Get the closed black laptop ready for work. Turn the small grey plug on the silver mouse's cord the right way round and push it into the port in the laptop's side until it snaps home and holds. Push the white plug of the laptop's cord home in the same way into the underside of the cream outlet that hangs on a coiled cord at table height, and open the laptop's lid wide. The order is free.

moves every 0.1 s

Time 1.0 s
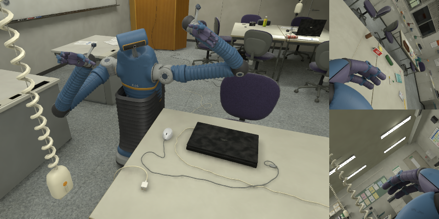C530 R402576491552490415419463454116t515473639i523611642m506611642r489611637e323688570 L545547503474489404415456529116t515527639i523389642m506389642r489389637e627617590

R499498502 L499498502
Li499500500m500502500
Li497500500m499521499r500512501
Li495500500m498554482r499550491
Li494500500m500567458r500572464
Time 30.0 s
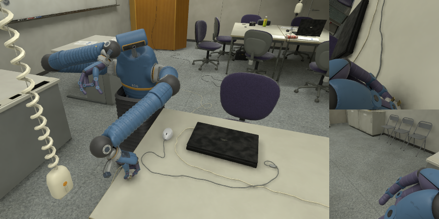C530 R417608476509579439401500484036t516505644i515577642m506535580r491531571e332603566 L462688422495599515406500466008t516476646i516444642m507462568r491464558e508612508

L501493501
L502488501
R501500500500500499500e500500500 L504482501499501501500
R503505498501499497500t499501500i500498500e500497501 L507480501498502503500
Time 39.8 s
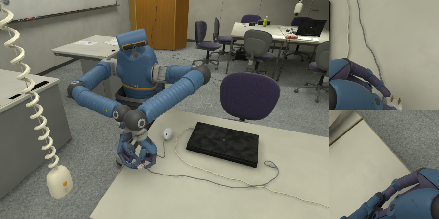C530 R473672425570555455432570478013t516522645i520563643m506538569r491536558e370638545 L475673422461592499409461490028t516489644i515429642m507463577r491469570e549600518

L500497501
L502496500
L507492499
L513487497e499499500
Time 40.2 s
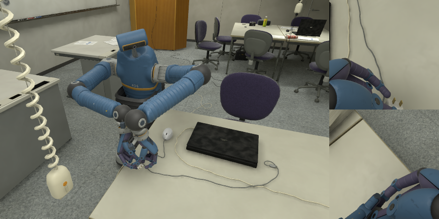C530 R473672425570555455432570478013t517522645i520563643m506538568r491536558e370638545 L475672422461592499408461490028t516489644i515429642m507463577r491469570e549600519

Rt505530498m501499498 L517482496
R498497501499500500500 L518477496498500500500
R491497502496500499500 L519469498495502499500
R481496503493500497500 L518459500493503499500
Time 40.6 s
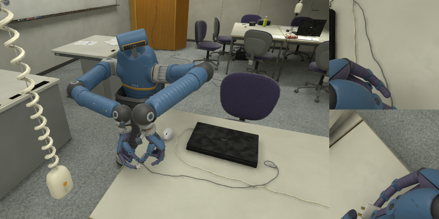C530 R472672425570554454432569476013t520522645i520563643m507537567r491536558e368639546 L484663419461592496408461492028t516489644i515429642m507463577r491469570e553596522

R468493503488500495500e461511507 L518451502491504499500
R459491503484499494500e449513512 L517450503489504498500
R456491503482499494500e448517515 L510450501487505498500
R456493503482499494500e452522516 L502453498487506498500e509498506
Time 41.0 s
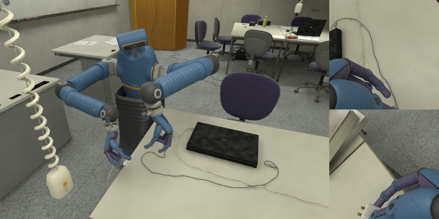C530 R456669425574537444437567461013t520522645i520563643m507537567r491536558e346643551 L491642419462591484408462504028t516489644i515429642m507463577r491469570e561589529

R459493501482499493500e458531517 L490456494485506498500
R461496500482500493500e466549517 L481461490484506498500
R464497499482500493500e475564517 L473460489483507497500
R464497498482499493500e483571518 L472460490483507497500
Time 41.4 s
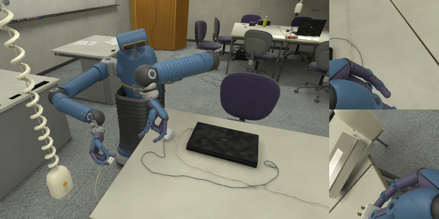C530 R440666425577515438443560444013t520522645i520563643m507537567r491536558e329660559 L484625414463587467408468522028t516489644i515429642m507463577r491469570e561585531

R465499497482499493500e491573520 L473460489483507498500
R465497496481500493500e499572521 L474460489483507499500
R466497496481500493500e508572521 L471463493483507498500e490500495
R467500495481500492500e516571521 L468468498484507498500e490507491
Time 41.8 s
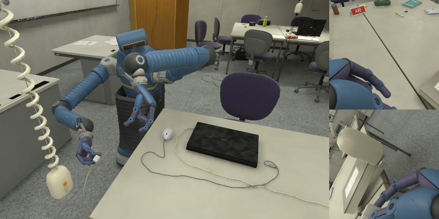C530 R425664424578491438449547428013t520522645i520563643m507537567r491536558e327689569 L472608408461578451410478538028t516489644i515429642m507463577r491469570e557580532

R471502494481500492500e526567518 L462475505486506499500
R476502494481501493500e534561516 L456479513487505499500m500501501
R480501495481501493500e536550512 L452480518488505499500
R482502495481500492500 L452481519489505498500
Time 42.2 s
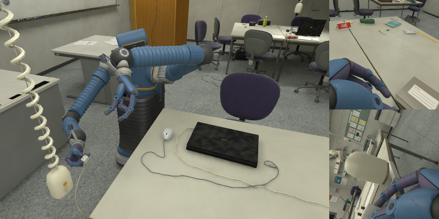C530 R414664421577468444452530417013t520522645i520563643m507537567r491536558e336712575 L454598412457568440413489549028t516489644i515429642m506463577r491469570e551578531

R483503494482500492500 L452482518489505498500m500501502
R484504493482500492500 L453483517489505499500
R484503493482500493500 L462485515491504500500
R484502493482501493500 L473489511493502500500
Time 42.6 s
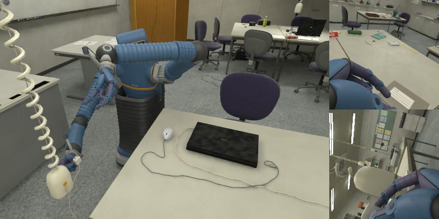C530 R407665419573447456455512411013t521522645i520563643m507537567r491536558e349723577 L435591418454559434417498556028t516489644i515429642m506464578r491469570e544574531

R487501495485501494500 L486493506496501500500
R492501497490500495500 L495497503
R495499499495500497500
hold
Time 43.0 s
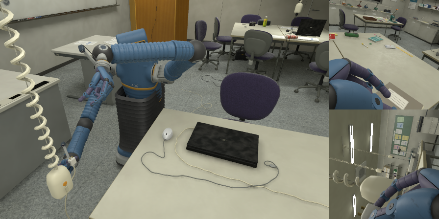C530 R403665418569437465456500410013t521522645i520563643m507537567r491536558e358724574 L431590419454557432417500556028t516489644i515429642m506464578r491469570e542573531

hold
hold
R500498501
R500498501499500500500
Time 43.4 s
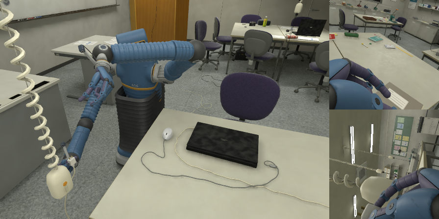C530 R402665418569436465455500411013t521522645i520563643m507537567r491536558e358724574 L431590420454557432417500556028t516489644i515429642m506464578r491469570e542573531

L500498501
hold
hold
hold
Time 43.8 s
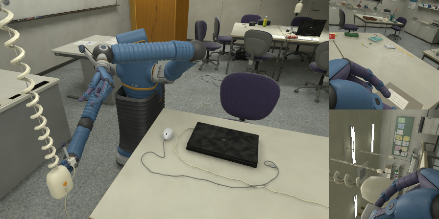C530 R402665418569436466455500411013t521522645i520563643m507537567r491536558e358724574 L431590419454557432417500556028t516489644i515429642m506464578r491469570e542573531

hold
hold
hold
Rt503529498
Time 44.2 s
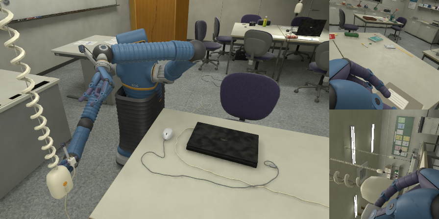C530 R402665418569436466455500411013t521522645i520563643m507537567r491536558e358724574 L431590419454557432417500556028t516489644i515429642m506464578r491469570e542573531

Lt499503500i500495501m500501505r500500501
Lt499514500i502483502m499497524r500501513
Lt499527498i505470501m498475550r498489542
Lt500531495i507468499m499438556r497455562
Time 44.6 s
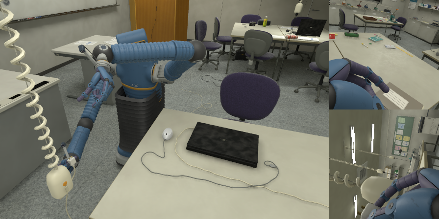C530 R402665418569436466455500411012t522523645i520563643m507537566r491536558e358724574 L431590419454557432417500556042t515497645i516417644m506464594r491470579e542573531

Lt500525494i506478498m501437538r496429550
Lm502453512r500434523
Lm501479500
Lr502485498
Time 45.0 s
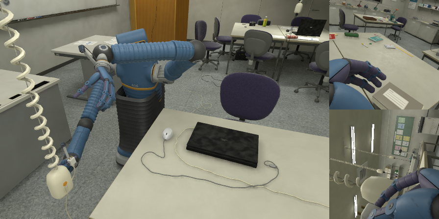C530 R402665418569436466455500411012t523523645i520563643m507537566r491536558e358724574 L431590419454557432417500556116t515527639i523390642m506393642r489394639e542573531

Rt500529498i499469486 Lm500496500
R499502501 L499503501e497512492
R499513501501500500500e494510497 L499513499501500499500r500499500e500534482
R499525500e488520497 L498525497e501554474
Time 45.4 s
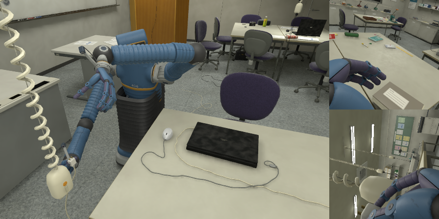C530 R403668418569436466455500410011t522524646i520563643m507537566r491536558e357726574 L431593419454557432417500556116t515527638i523389642m506389642r490388637e542578528

R499530499e487525496 L498531497e502563473
R499526500500500499500e488525495 L499527500e502560476
R500518502e489524495 L500518503e501553480
R500513503t499527497e491523494 L499514504e498549482
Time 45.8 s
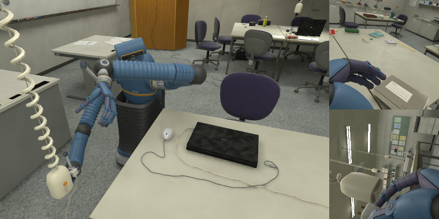C530 R402681417568436465455502411011t522524646i520563643m507537566r491536558e352738573 L431606418454558433417500556116t515527638i523389642m506389642r490388637e544603518

R499513503499500501500e491523494 L500513504e498548482
R500506502e490520492 L500508504e496545483
R500496502498500500500e491512491 L500497505499500501500e495536486
R500490502i499468484 L500491505e495521491
